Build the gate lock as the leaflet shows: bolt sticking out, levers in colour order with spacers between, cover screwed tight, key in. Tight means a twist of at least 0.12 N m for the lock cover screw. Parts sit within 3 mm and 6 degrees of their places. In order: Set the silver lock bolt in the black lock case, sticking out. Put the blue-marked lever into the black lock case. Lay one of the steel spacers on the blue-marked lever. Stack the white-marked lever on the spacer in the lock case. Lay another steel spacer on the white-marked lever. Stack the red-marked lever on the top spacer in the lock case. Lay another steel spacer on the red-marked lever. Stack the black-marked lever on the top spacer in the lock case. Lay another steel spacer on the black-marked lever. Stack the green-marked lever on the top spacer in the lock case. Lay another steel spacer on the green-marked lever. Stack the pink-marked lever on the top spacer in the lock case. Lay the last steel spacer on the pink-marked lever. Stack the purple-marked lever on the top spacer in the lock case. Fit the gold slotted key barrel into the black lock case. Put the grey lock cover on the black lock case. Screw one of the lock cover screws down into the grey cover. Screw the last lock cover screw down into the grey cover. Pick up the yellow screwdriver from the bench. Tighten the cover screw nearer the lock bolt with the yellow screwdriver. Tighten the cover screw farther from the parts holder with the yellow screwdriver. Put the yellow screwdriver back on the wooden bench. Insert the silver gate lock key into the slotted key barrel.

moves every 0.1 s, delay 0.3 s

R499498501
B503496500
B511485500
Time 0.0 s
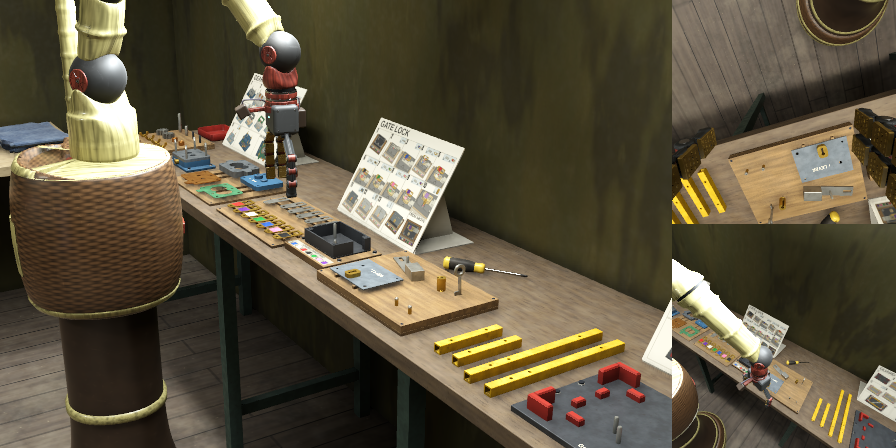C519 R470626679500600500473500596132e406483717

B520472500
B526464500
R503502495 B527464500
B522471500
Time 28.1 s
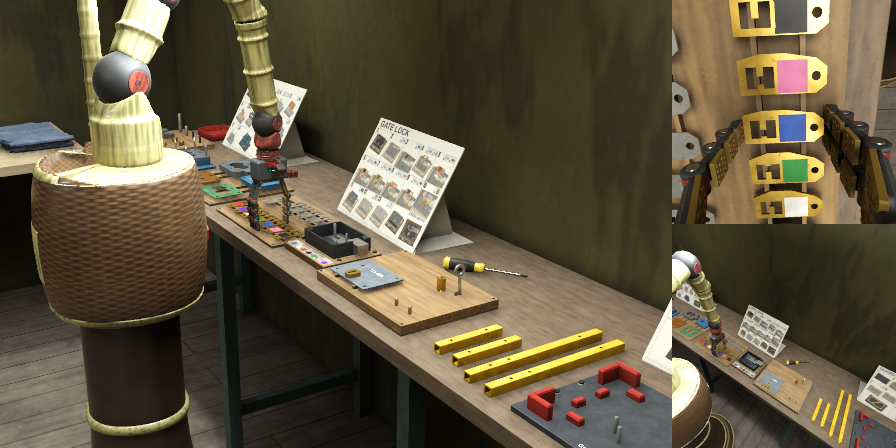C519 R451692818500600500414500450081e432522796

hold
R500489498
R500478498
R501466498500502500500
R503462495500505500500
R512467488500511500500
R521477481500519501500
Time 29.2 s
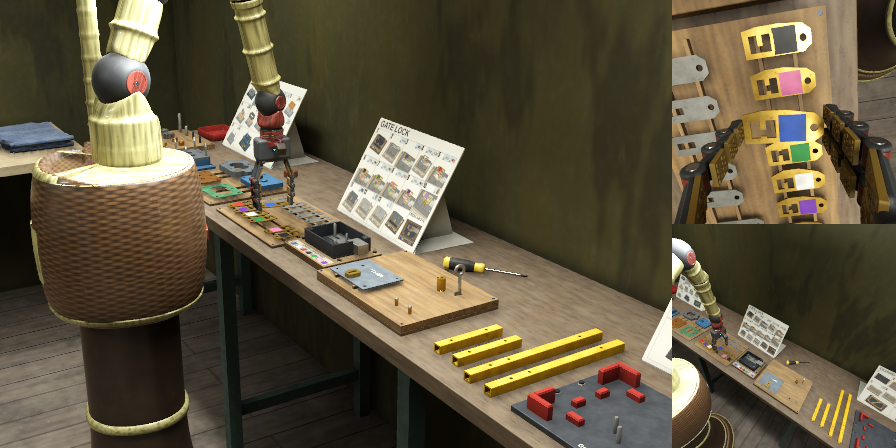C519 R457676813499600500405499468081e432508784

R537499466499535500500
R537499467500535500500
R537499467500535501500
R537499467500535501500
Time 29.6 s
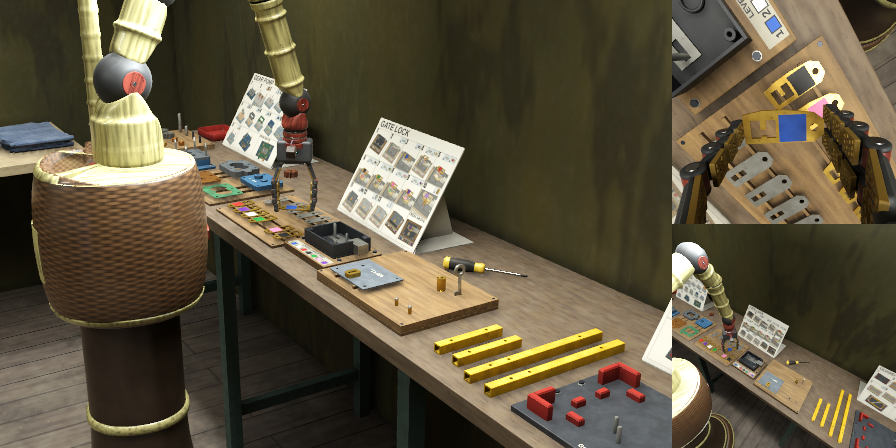C519 R472675800497600501401497517081e442510774

R537499468500534500500
R534500470500532500500
R528500475500526500500
R520501481500520500500
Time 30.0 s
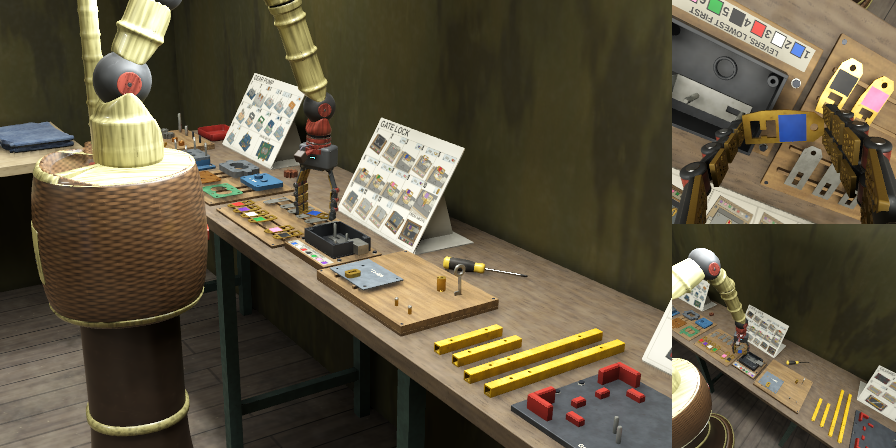C519 R488676787496600503421495561081e450512764

R513504488500512499500
R505508493500506499500
R501506497500502500500
R500501499
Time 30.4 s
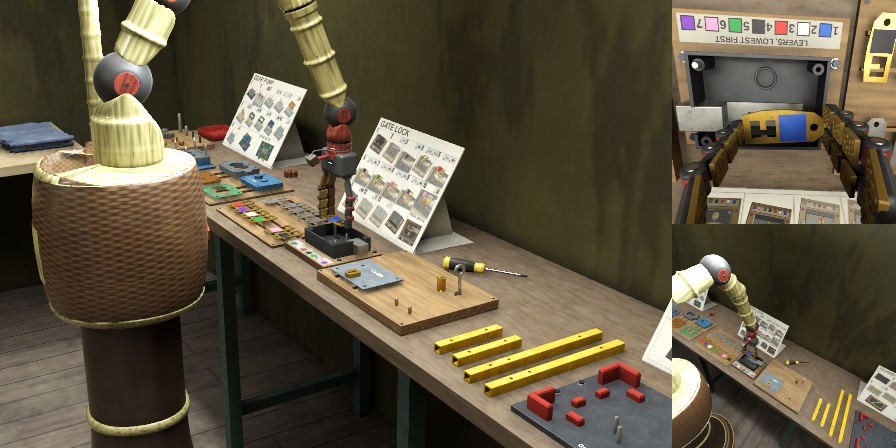C519 R499677778497600505447494585081e455514759

R500498500500500500500
hold
hold
R499499498
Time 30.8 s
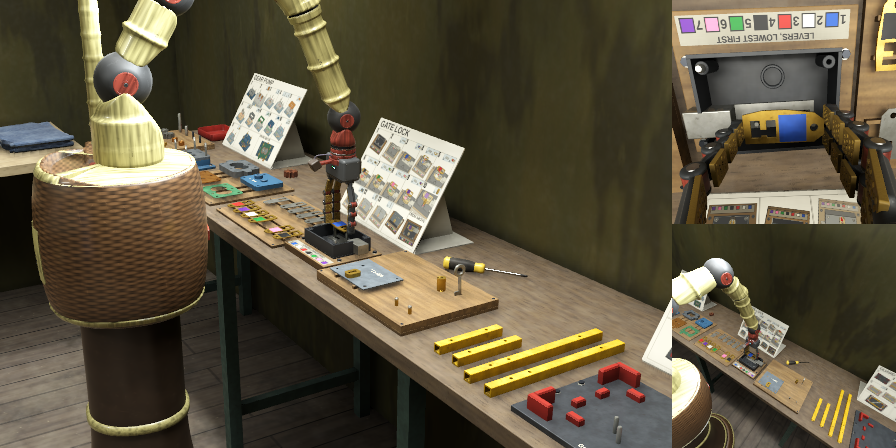C519 R500679777497600504450495586081e457516759

R498501498
R498503499
R498504499
R499504499
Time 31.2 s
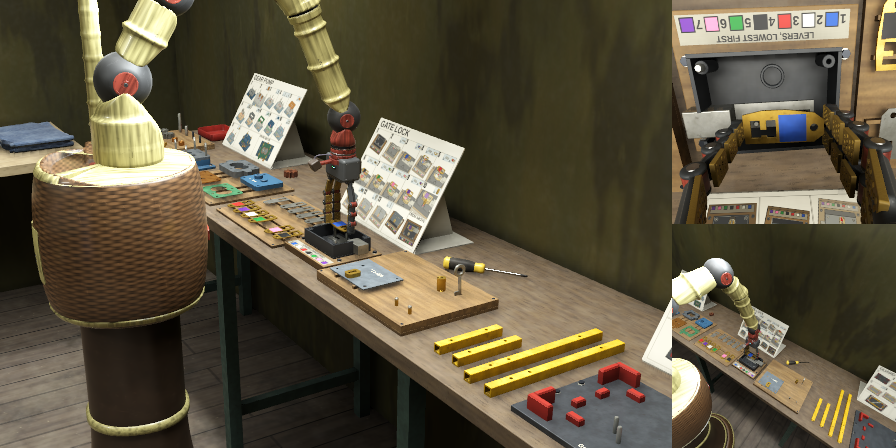C519 R500679777497600504450495586081e457516759

R499504499
R499504499
R499504499
R499504499
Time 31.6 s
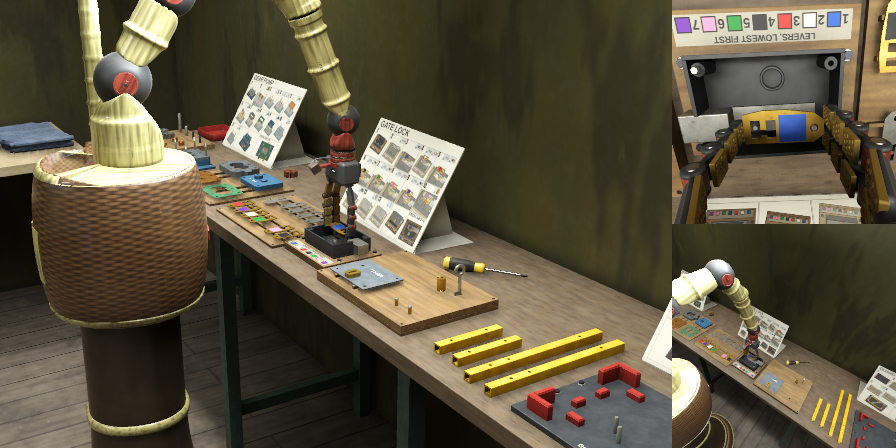C519 R500682777497600504450495586081e458518759

R500504499
R500503499500500500510
R499501499500500500505
hold
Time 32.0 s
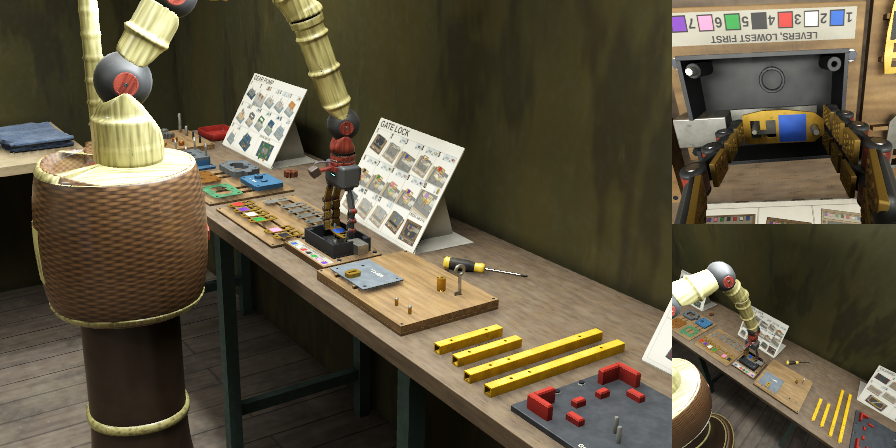C519 R500684777497600504450495586081e459520759

hold
hold
hold
R499499499
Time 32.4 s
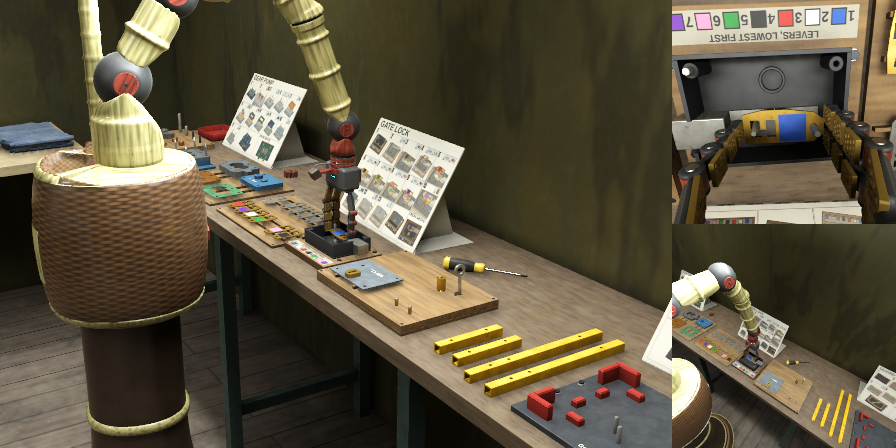C519 R500685777497600504450495586086e459520760

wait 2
R499488499
R499479500500499500505
R499473503500495499500
R496477507500490500500
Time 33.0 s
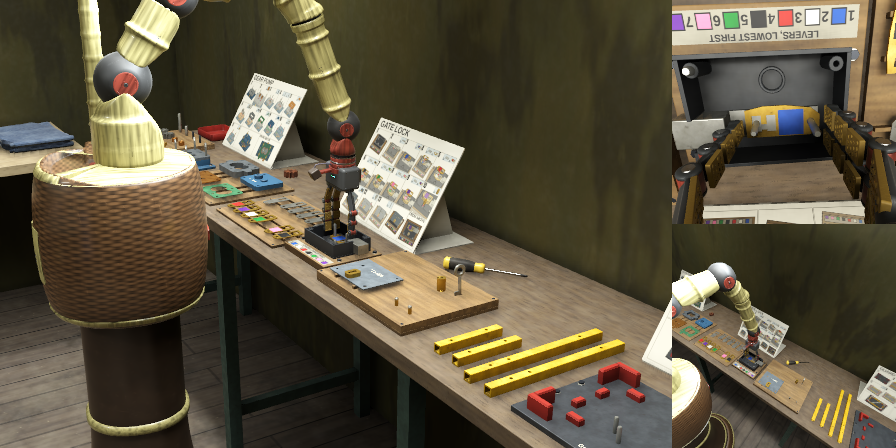C519 R500685777497600504450495586086e459520759

R495484516500480500500
R494492525499471499500
R492497531499463499500
R491499534499460499500
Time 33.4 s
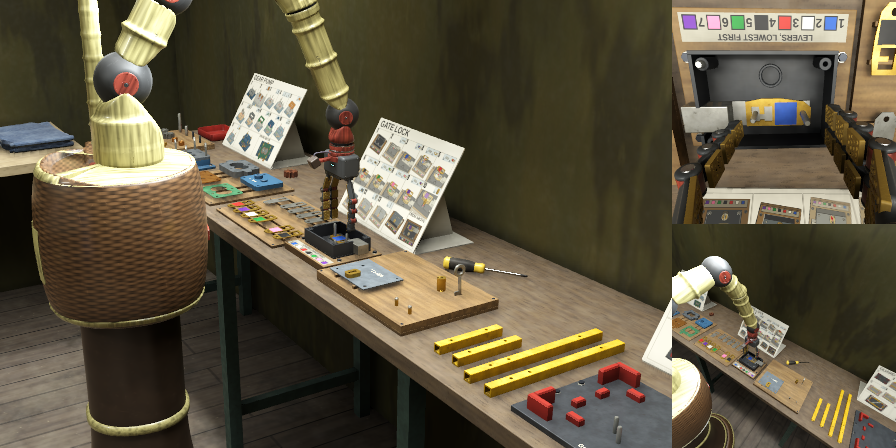C519 R499677779497600504444495583086e455514759

R491498534500459499500
R490498533500459499500
R491498533501459499500
R491499533501459499500
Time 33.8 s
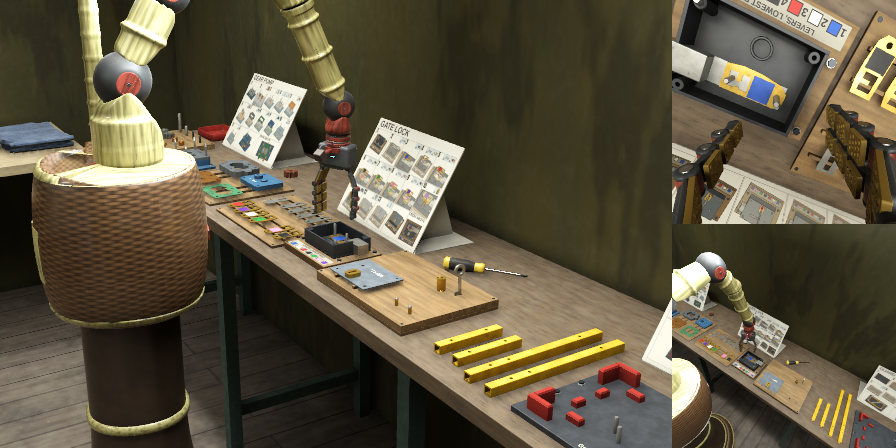C519 R496675793497600501409497541091e451514770

R492500532501461499500
R492504530501465499500
R493515523501473499500
R496524515501482499500
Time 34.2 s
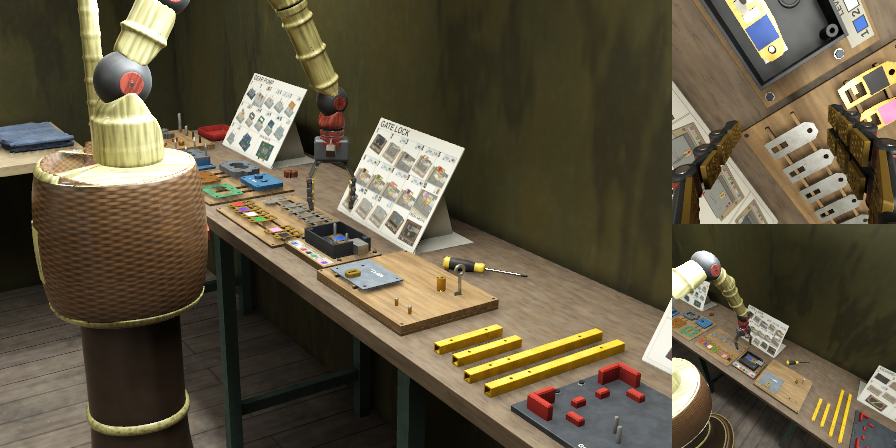C519 R493675807499600500401499484091e447516778

R497526506501490499500
R499520502
R499510499
hold
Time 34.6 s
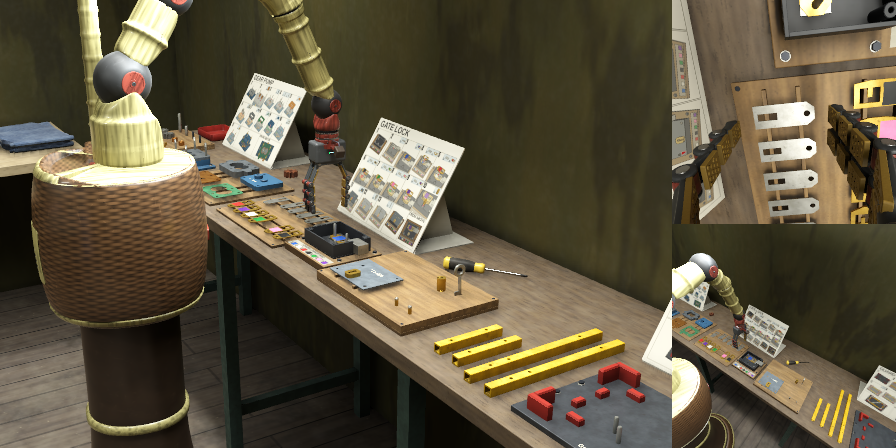C519 R490683816500600499413500451091e448523784

R499498499500500500500
hold
hold
R499503498
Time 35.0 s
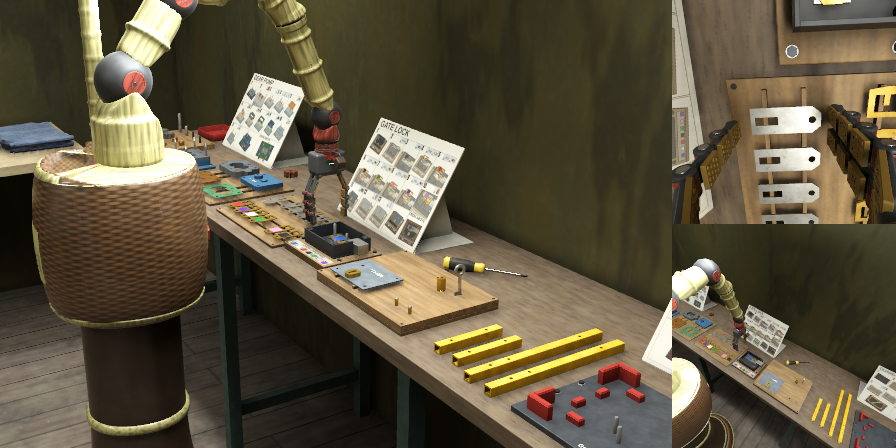C519 R490687816500600500414500450091e449525785

R499508498
R498511497
R499509498
R499505498
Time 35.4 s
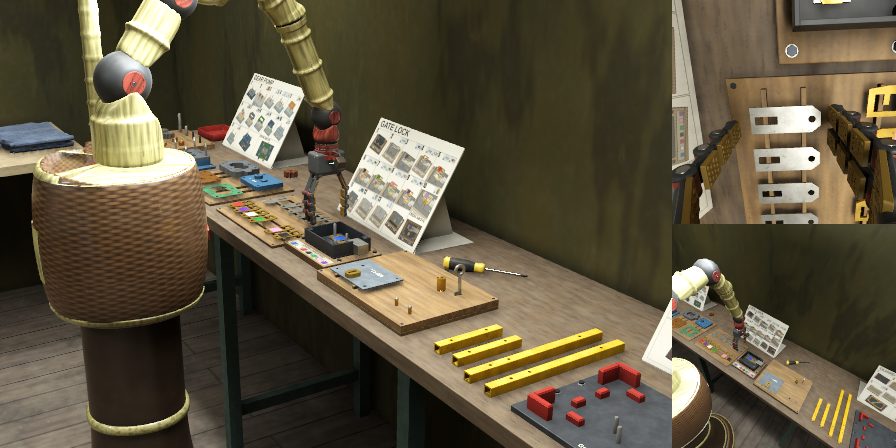C519 R490688816500600500414500449091e450527786

hold
hold
R499498499500500500482
hold
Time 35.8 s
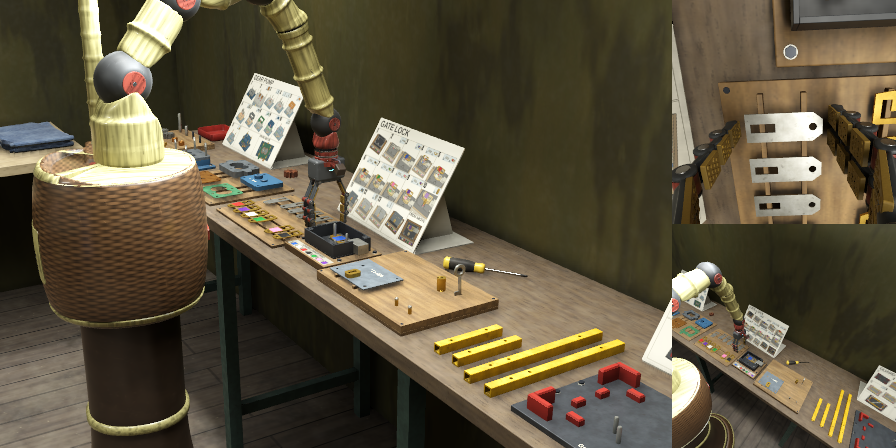C519 R490692816500600500414500450091e451529786

R499499499
hold
hold
hold
hold
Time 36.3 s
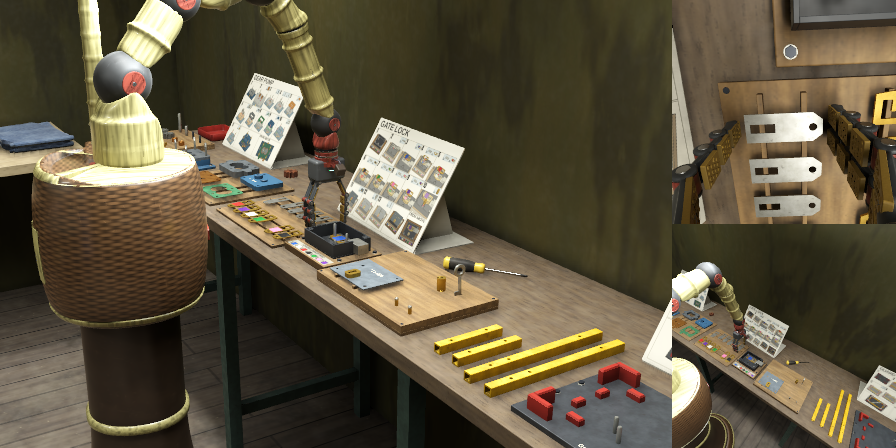C519 R490692816500600500414500450087e451529786

hold
R499498499501500500493
R499498499501500500504
hold
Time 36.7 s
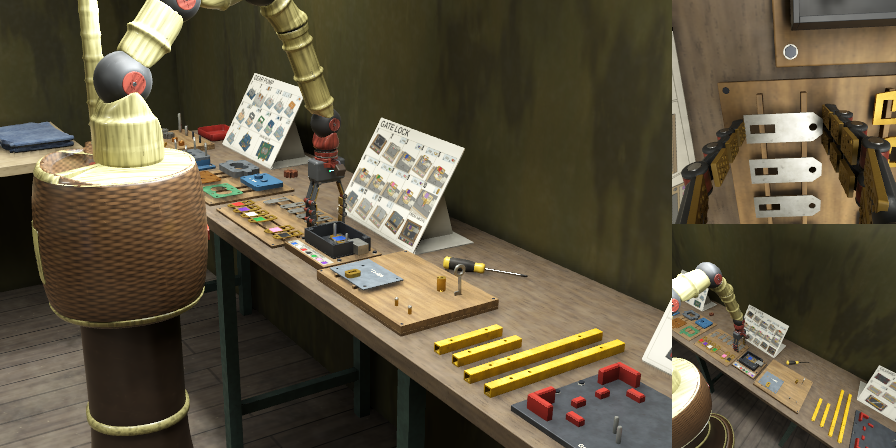C519 R490692816500600500414500450079e451529786

hold
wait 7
R499488499
R499478498
R500466497500502500500
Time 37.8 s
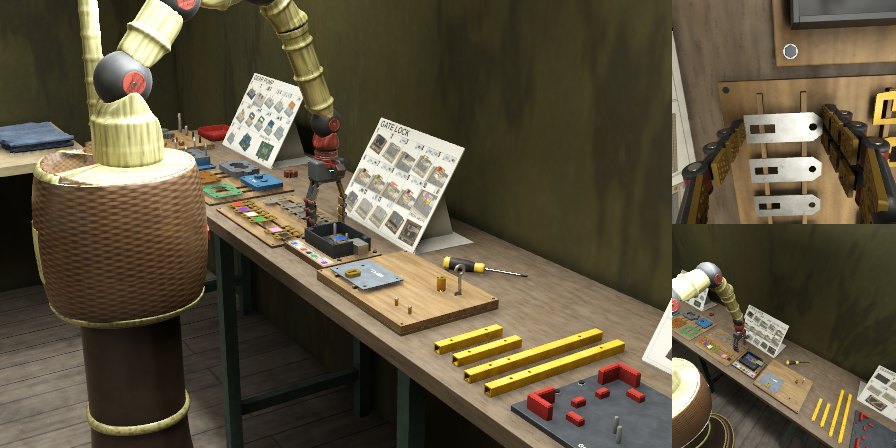C519 R490692816500600500414500450079e451529786

R500463495499505500500
R502467489499512500500
R503477482500520501500
R505488475500527502500
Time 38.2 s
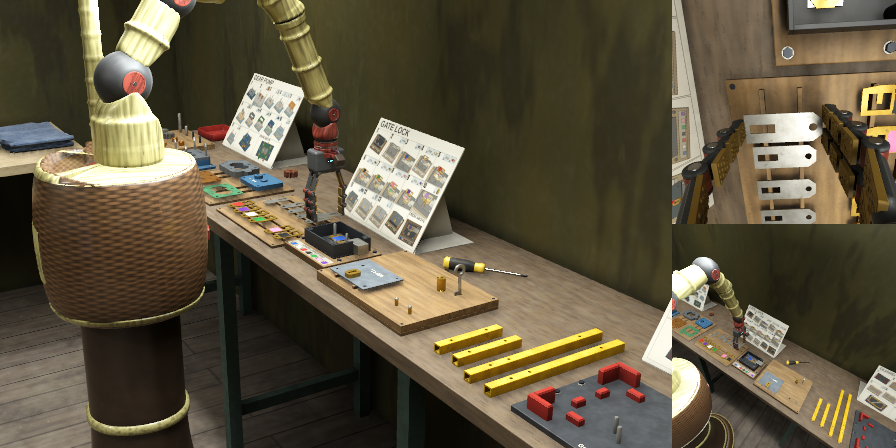C519 R490681815500600500412500452079e447520783

R507494472500532502500
R507499469499534501500
R506499469500534501500
R506499470500534501500
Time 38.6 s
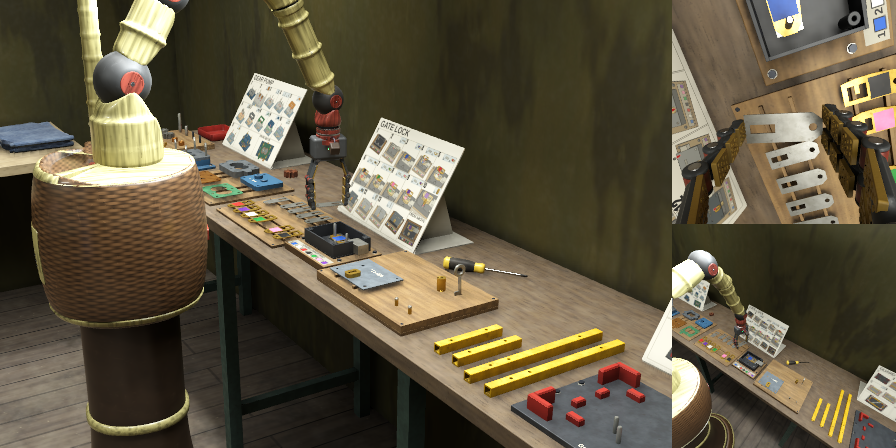C519 R492675808499600500402499479079e447516778

R506498470500534501500
R506500470500534501500
R506500470500534501500
R506500470500533501500
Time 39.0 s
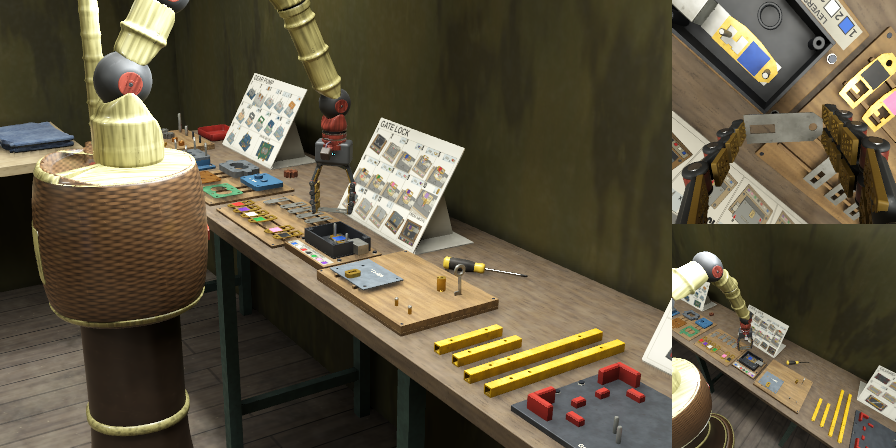C519 R495675795497600501406497533079e451514769

R507499472500532501500
R506499476500527500500
R504501480500522500500
R501505487500514500500
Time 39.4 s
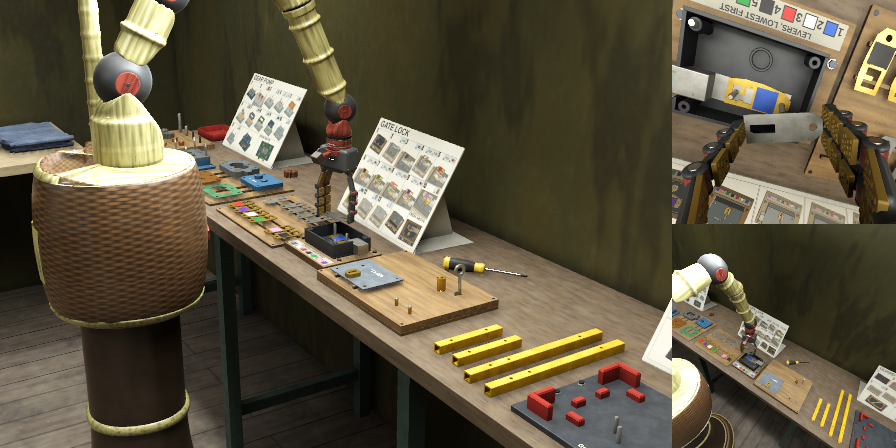C519 R498676783497600503431495573079e453514762

R500508493500507500500
R500506497
hold
Re508502501
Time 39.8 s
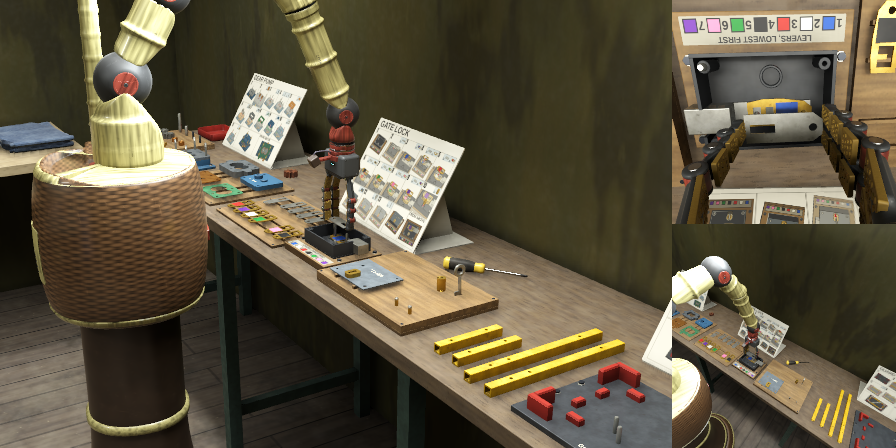C519 R499678778497600504449495586079e455515759

hold
hold
hold
R499499500
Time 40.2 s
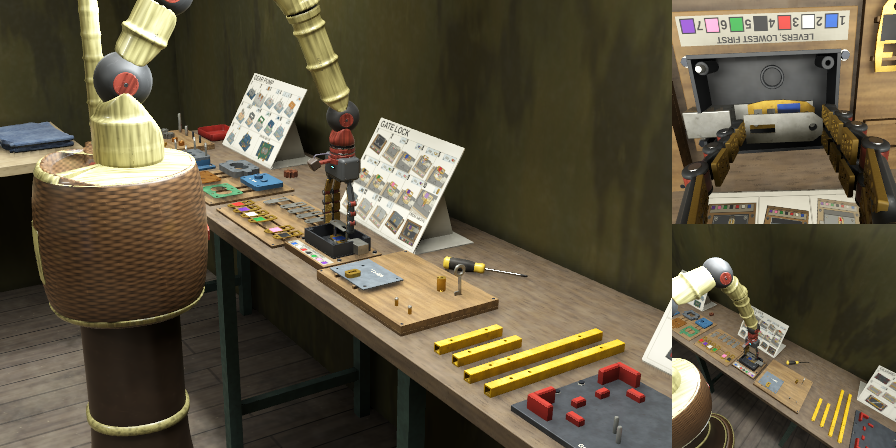C519 R499679777497600504450495586079e456516759

R499501500
R499503500
R500504499
R500504499
R499504499
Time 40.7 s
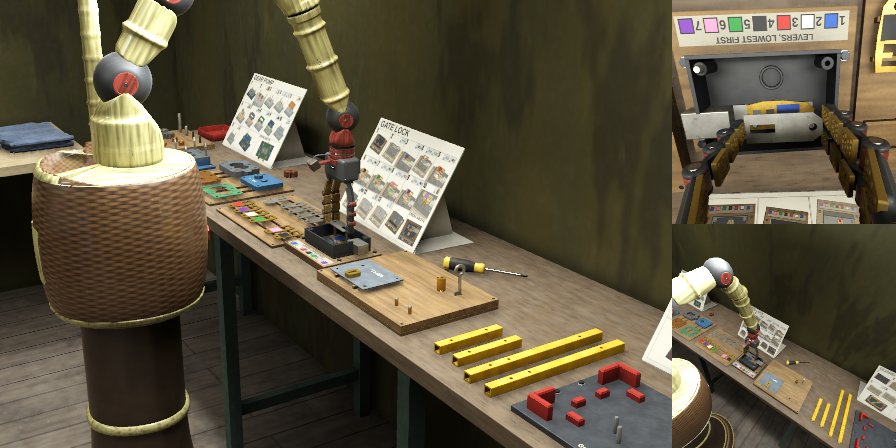C519 R499680778498600504449495586079e457516759

R499505499
R499505499
R499504499
R499504499
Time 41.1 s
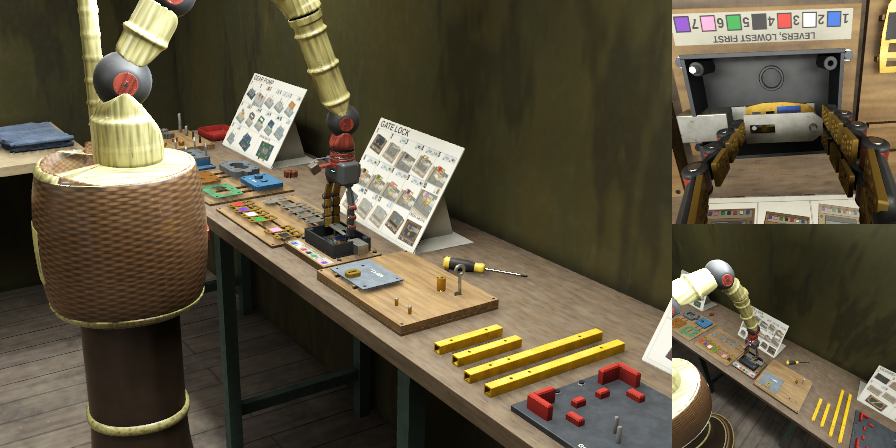C519 R500682778498600504449495586079e458518760

R499503499501501500510
R499502499501501500505
R499500499500500500500
hold
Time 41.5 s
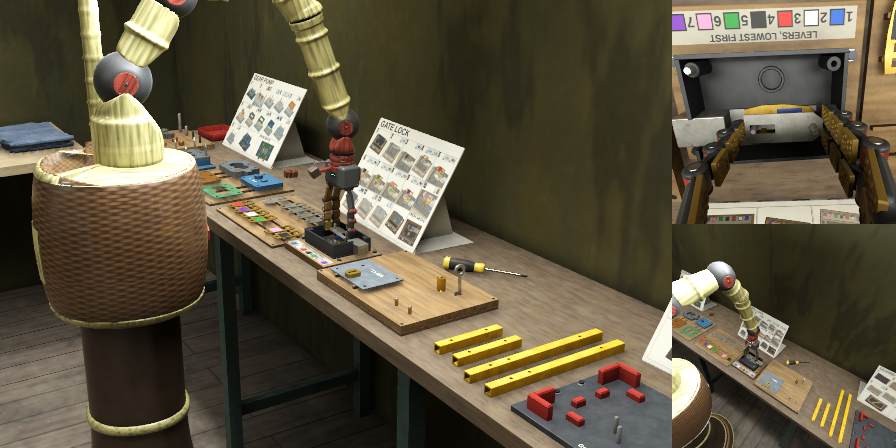C519 R499684778498600504450495586079e459520760

hold
hold
hold
hold
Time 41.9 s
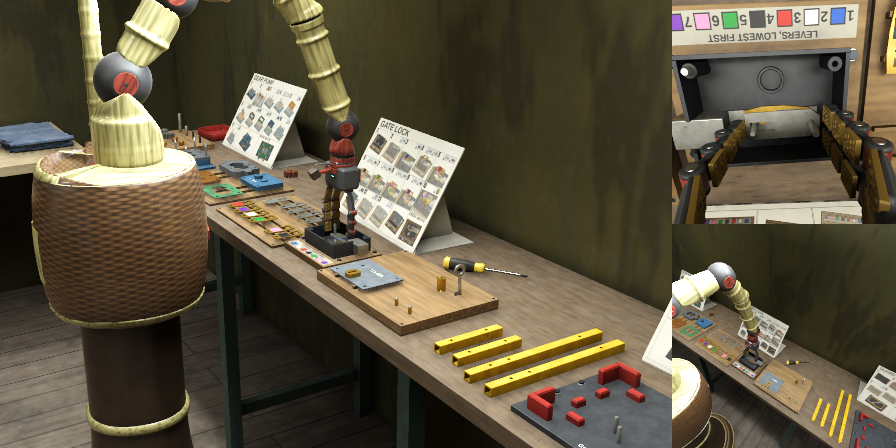C519 R499685778498600504450495586084e459520760

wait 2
R499488499
R498478500501500500509
R496473504501497500500
R490477508500493500500
R481485517499487500500
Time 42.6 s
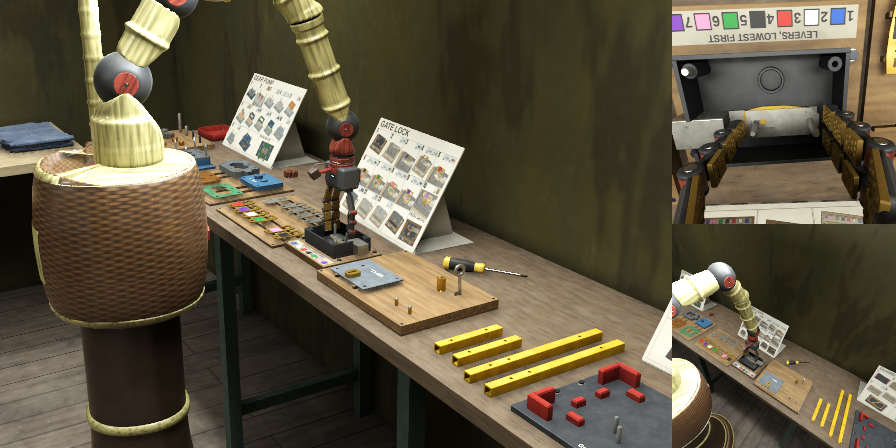C519 R499684778497600504450495586084e458519760

R473492526499481500500
R464497535499474500500
R459498541500470499500
R455499543500469499500
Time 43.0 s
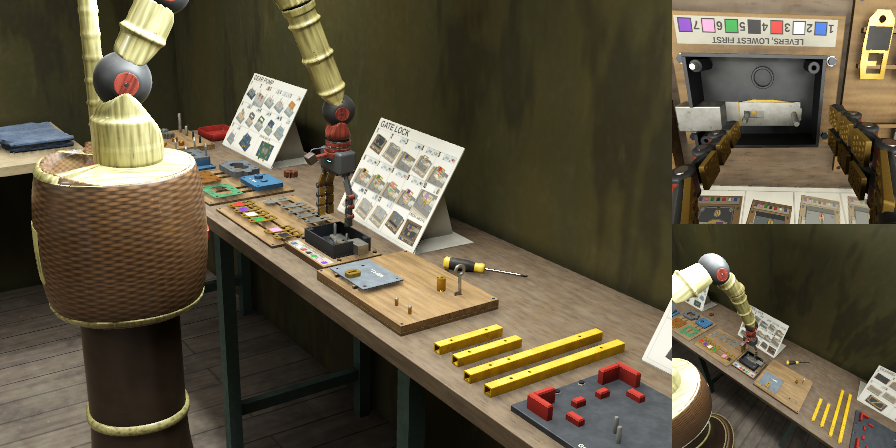C519 R494675783497600504439496579093e451512763

R455498543500468499500
R455498543500468500500
R456498543500468500500
R456499544501468500500
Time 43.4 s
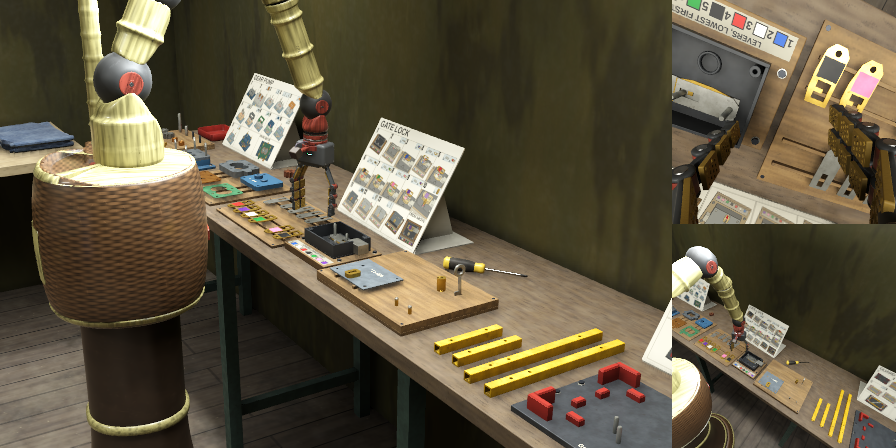C519 R478675800498600501412498548093e441510776

R456499544501468500500
R456498543501468500500
R457498542501469500500
R460501538501472500500
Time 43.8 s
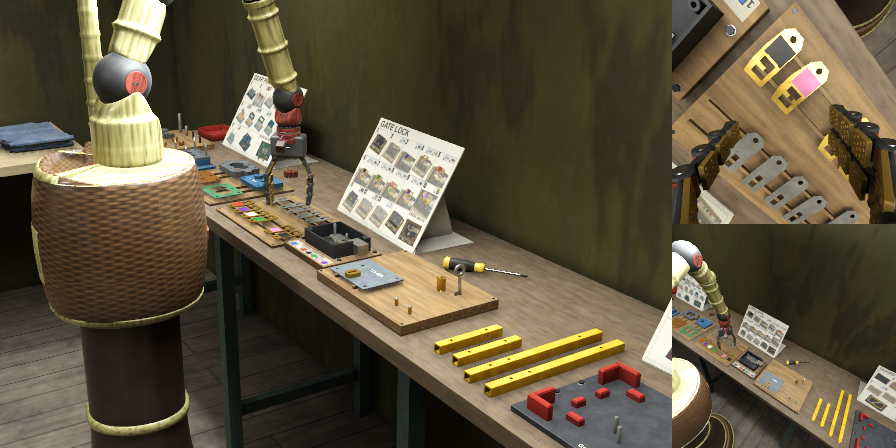C519 R460675818499600499400499504093e429510788

R466506533501476500500
R476516523501482500500
R484524515501488500500
R492525506501494501500
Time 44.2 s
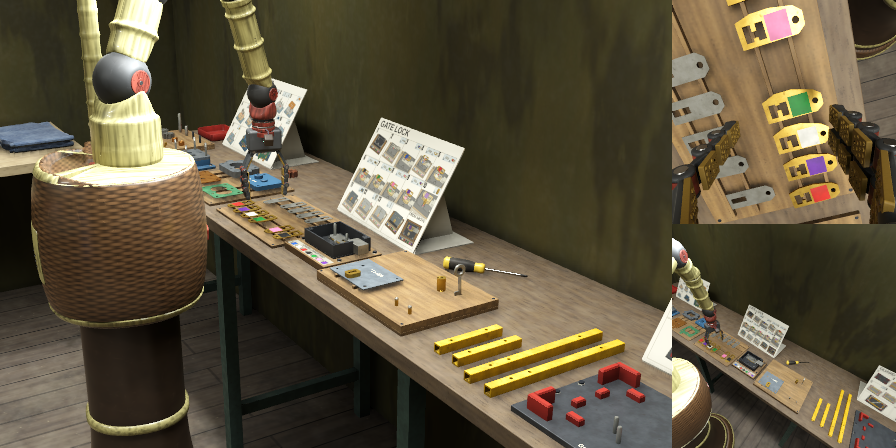C519 R443675834500600499407500463093e418511798

R497519503
R499510500
hold
R499498499
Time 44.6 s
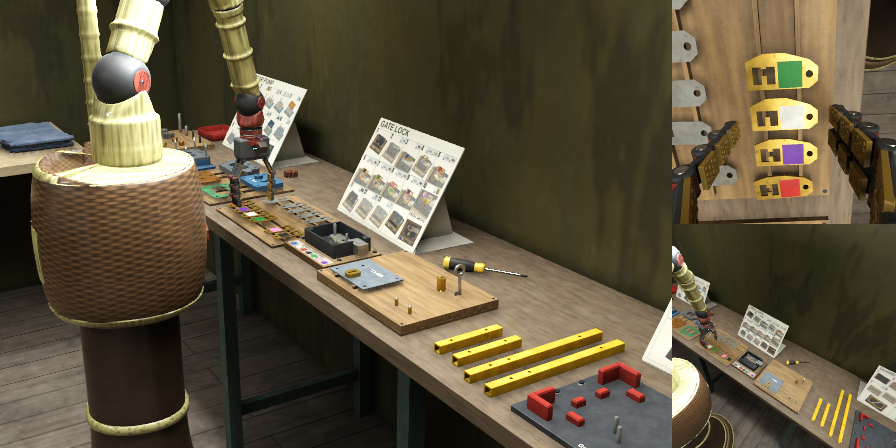C519 R438684840500600499414500450093e417518804

hold
hold
R500504499
R500509498
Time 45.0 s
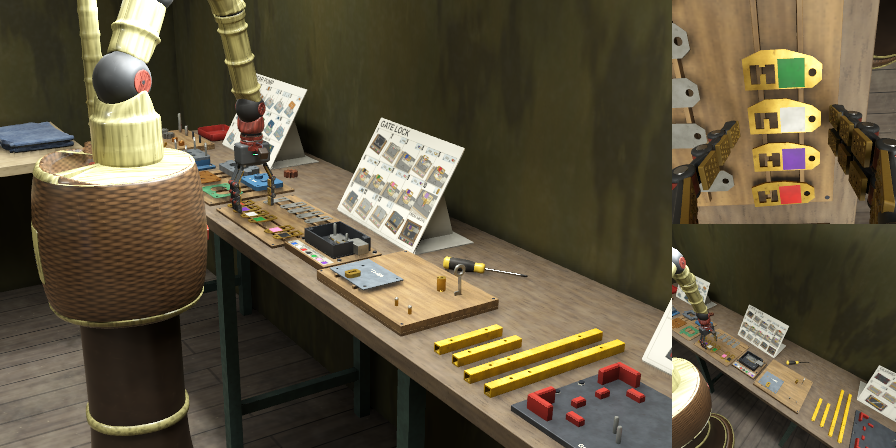C519 R438687840500600500414500450093e418520805

R499512497
R499509498
R499505498
hold
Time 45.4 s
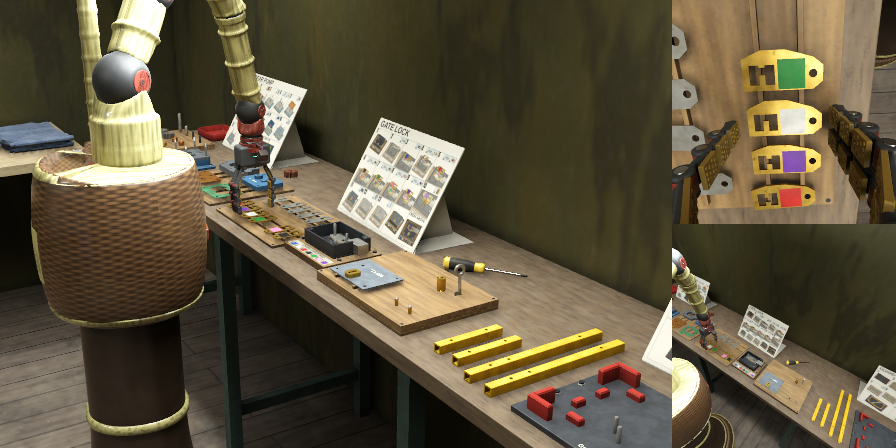C519 R438689840500600500414500450093e419523807

hold
R499498499500500499482
hold
Re504501505
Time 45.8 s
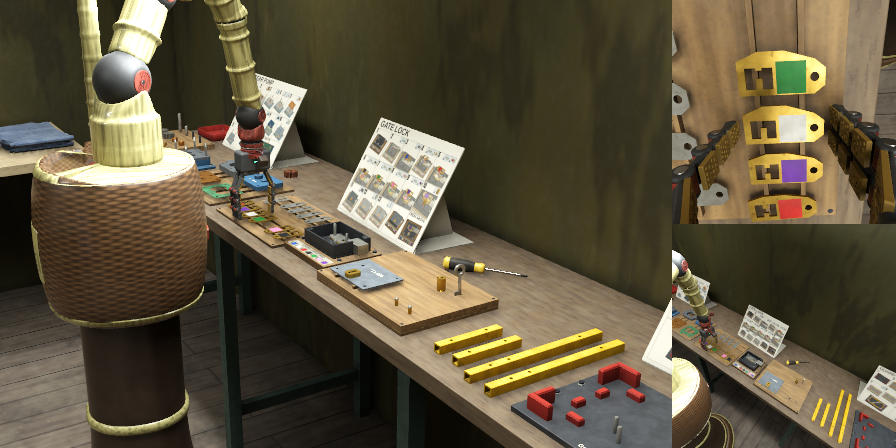C519 R438692840500600500414500450093e419524807

R500499499
R500499499
hold
hold
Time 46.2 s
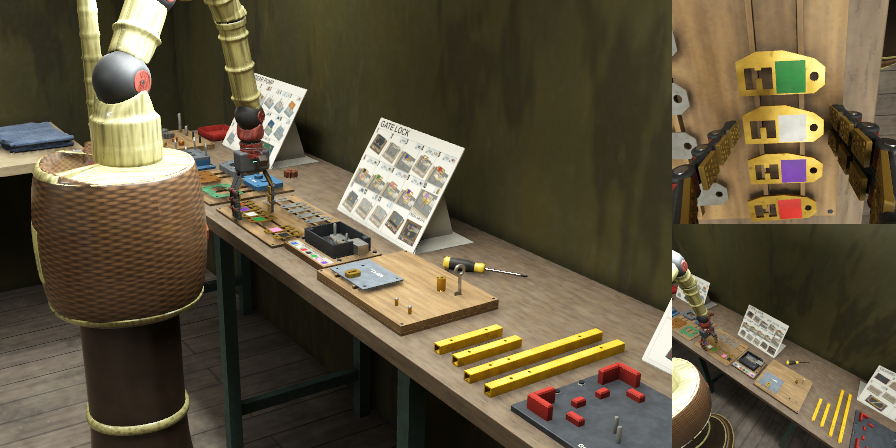C519 R437692840501600500414500450089e419524808

hold
R499498499501500500493
R499498499501500500504
hold
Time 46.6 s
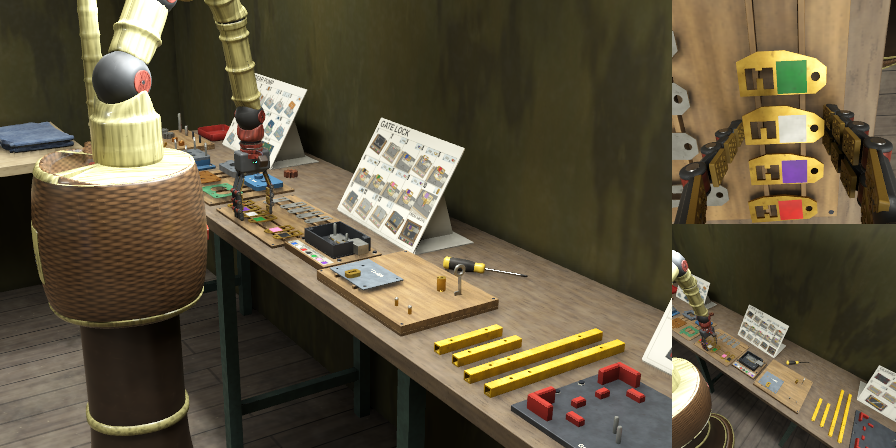C519 R438692840500600500414500450081e419524808

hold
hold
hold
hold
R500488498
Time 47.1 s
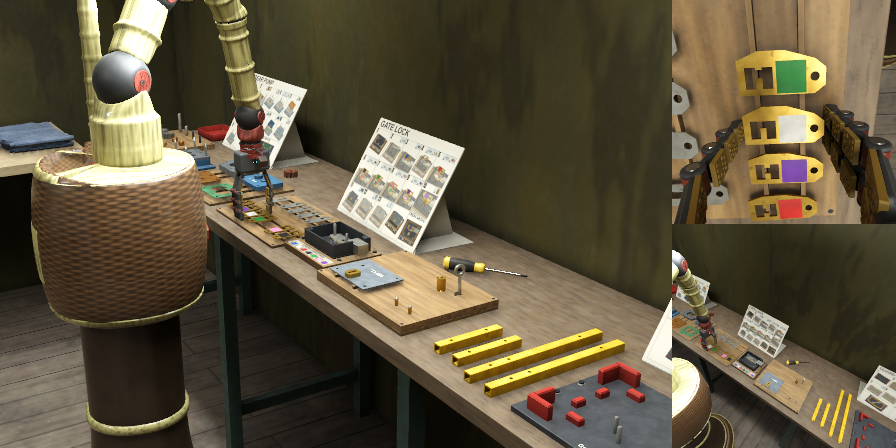C519 R438692840500600500414501450081e419524808

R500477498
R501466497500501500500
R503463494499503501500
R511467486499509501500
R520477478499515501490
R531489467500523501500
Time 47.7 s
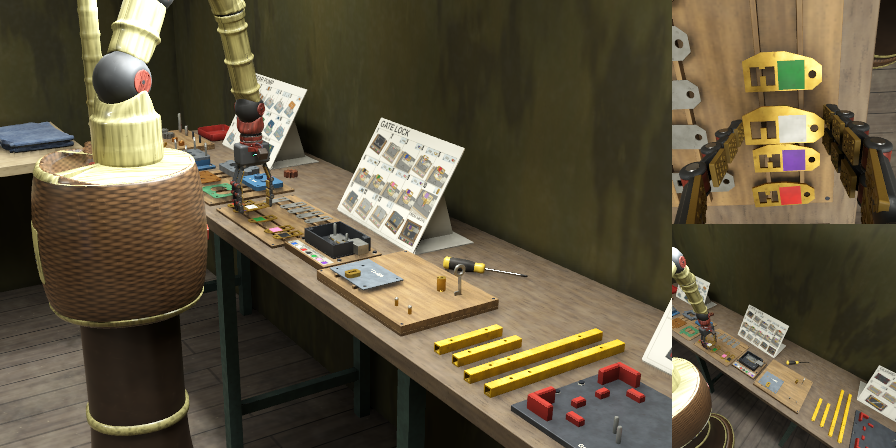C519 R438683840501600501413501451082e417515802

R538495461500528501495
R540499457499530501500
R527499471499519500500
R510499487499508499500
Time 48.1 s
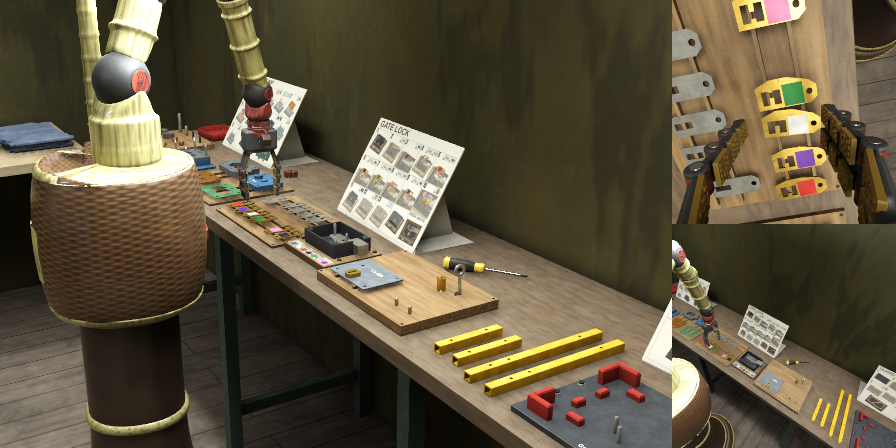C519 R448675830499600500404499473075e425510793

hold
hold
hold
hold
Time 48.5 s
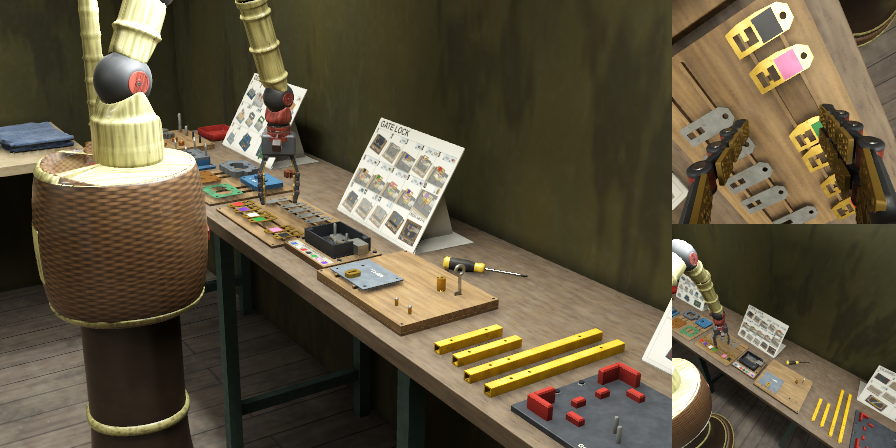C519 R457675820498600500400498496075e429510789

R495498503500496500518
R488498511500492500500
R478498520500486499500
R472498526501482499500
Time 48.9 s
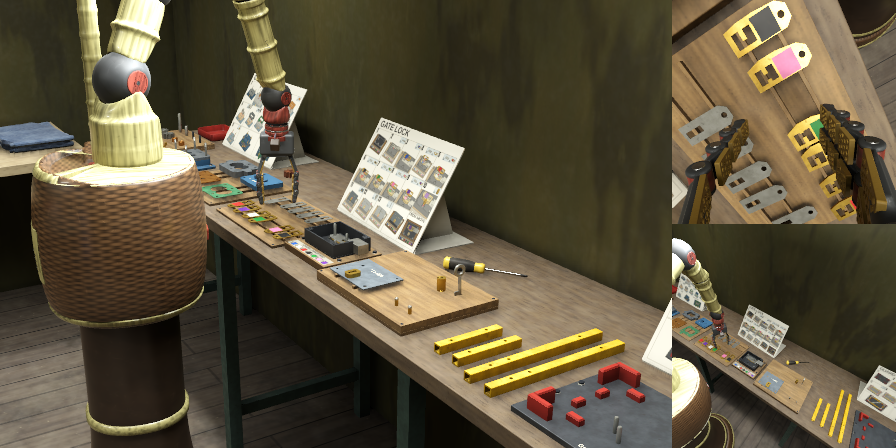C519 R457675821499600500400499496075e429510789

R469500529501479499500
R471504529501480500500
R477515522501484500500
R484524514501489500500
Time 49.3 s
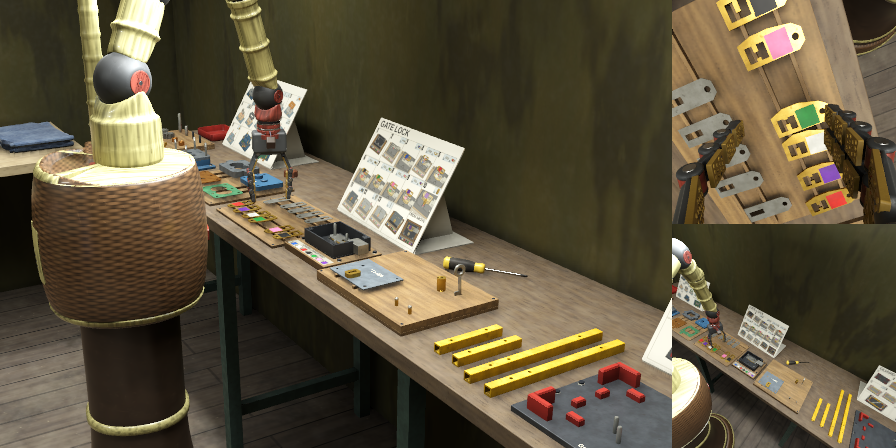C519 R448675830500600500403500475093e421510795

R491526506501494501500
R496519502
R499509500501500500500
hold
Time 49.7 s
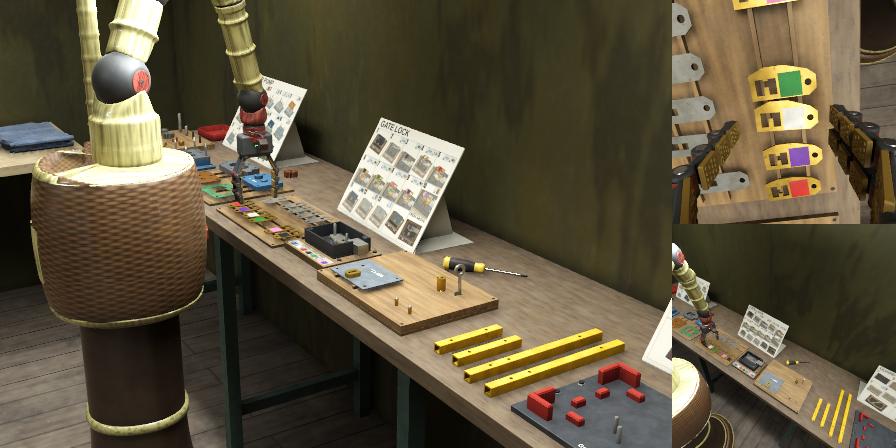C519 R439683838500600500410500456093e419517803

R499498498
hold
hold
R499504499
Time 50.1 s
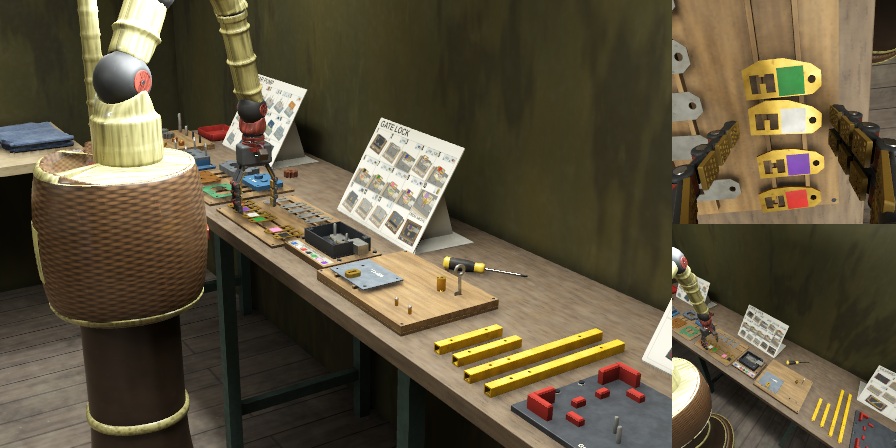C519 R439687839500600500411500455093e419519805

R499509499
R499512498
R499510499500500500500
R499505499
